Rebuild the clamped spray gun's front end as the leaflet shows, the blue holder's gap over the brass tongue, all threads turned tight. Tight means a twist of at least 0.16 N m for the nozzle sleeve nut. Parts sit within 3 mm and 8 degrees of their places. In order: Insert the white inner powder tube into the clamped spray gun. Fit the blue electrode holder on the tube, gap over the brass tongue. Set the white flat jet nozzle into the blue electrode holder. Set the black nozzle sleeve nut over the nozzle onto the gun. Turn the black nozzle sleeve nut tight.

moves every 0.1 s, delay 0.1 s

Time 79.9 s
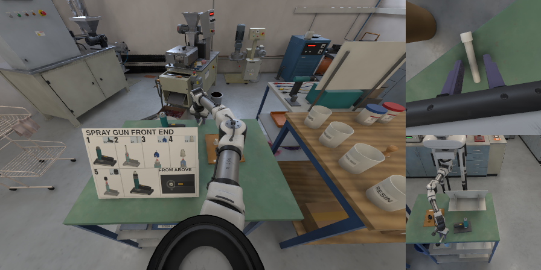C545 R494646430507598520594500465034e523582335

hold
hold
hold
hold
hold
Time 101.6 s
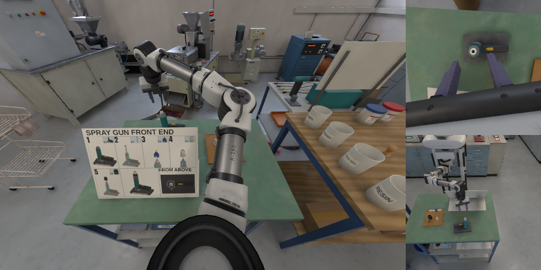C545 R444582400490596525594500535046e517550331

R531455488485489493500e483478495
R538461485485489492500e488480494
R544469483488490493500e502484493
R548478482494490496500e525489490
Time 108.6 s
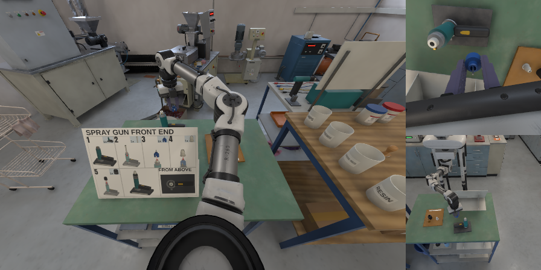C545 R454599402500600500593500537025e509557335

R466502504500510500500e466500502
R474509502501508500500
R486509501501505500500
R495505500
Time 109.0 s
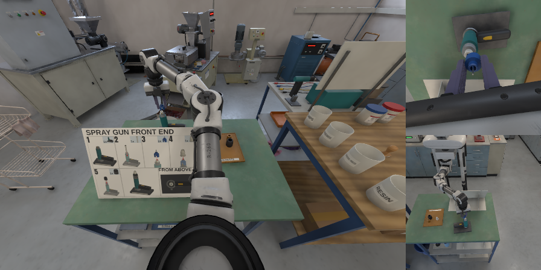C545 R441601403500600500597500523025e498557336

hold
R500501500
hold
hold
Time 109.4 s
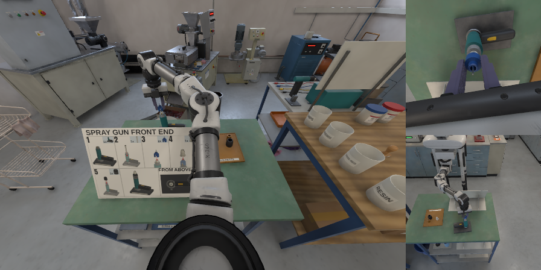C545 R441602403500600500597500523025e499558336

hold
R501501500500499500500
R501503501500498500500
R501505501
R500505500
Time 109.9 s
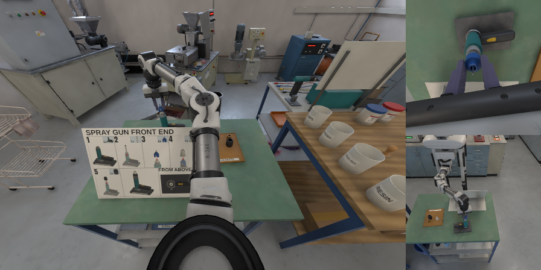C545 R441603404500600500597500524025e499558336

R500506500
R500506500
R500506500
R500506500
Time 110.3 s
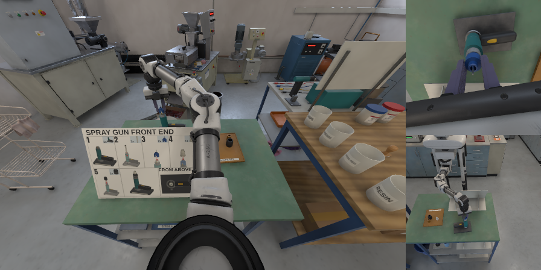C545 R441605404500600500597500524025e499559336

R500506500
R500506500
R500507500
R500501501500500500500
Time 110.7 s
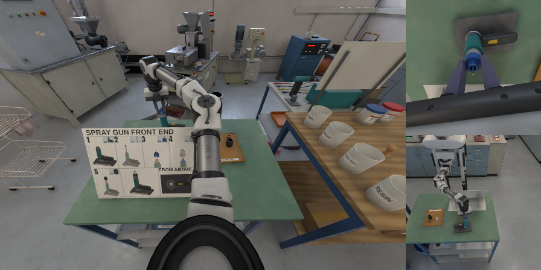C545 R441606404499600501597500524025e500561337

hold
hold
R500501500
hold
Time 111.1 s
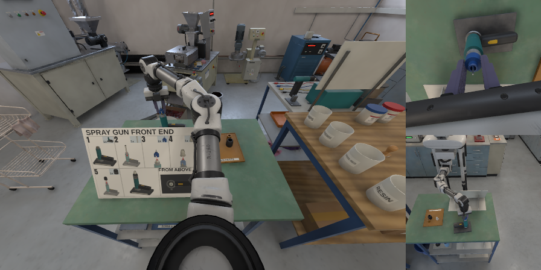C545 R441606404500600501597500524025e500560336

hold
R500501500499500500516
hold
hold
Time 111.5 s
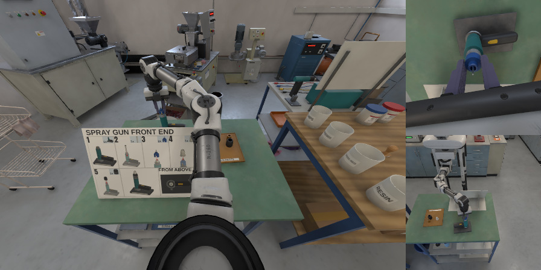C545 R441606404499600500597500524025e500561336

hold
hold
hold
R500499500500499500503
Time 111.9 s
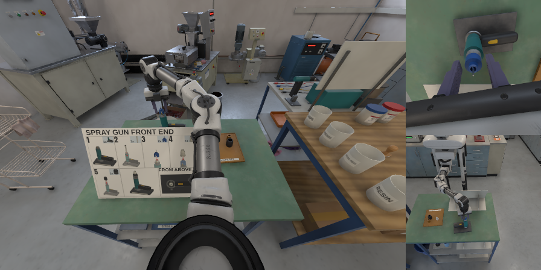C545 R441606404500600500597500524041e500561336

R501489500
R501475500
R507463498
R516458495
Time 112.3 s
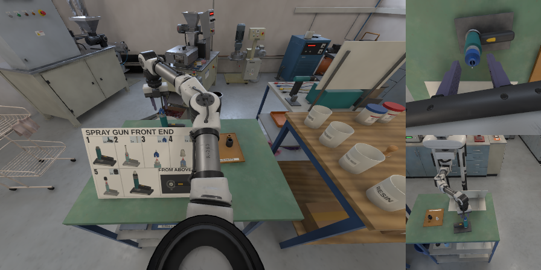C545 R441600404499600500597500525044e499559336

R532468491e530481493
R546486486e550488492
R553503484e561497489
R553514484e559503487
